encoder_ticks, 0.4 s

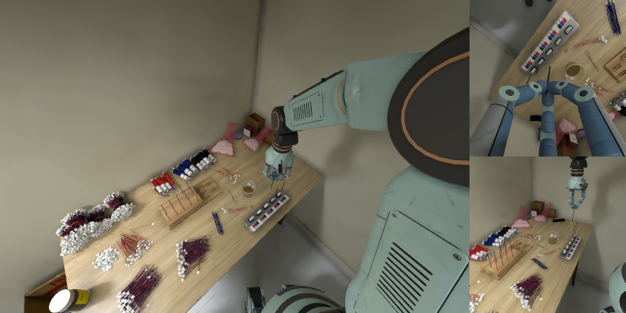R joints -6 13 114 -2 49 -40, 400 41 271, -5 -2 -100, 66 75 -5, 0, tips 0 -9 146, 5 3 145, -5 4 145. Torso joints 288. Base. Camera 49 206 796, 65 -3 -76, -5 -100 0
1975,2191,3350,2021,2603,1588,0,0,-9,146,5,3,145,-5,4,145,288,0,0,2048

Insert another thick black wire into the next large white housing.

1982,2314,3392,2001,2441,1400,0,0,-3,144,-2,-1,140,2,0,141,288,0,0,2048
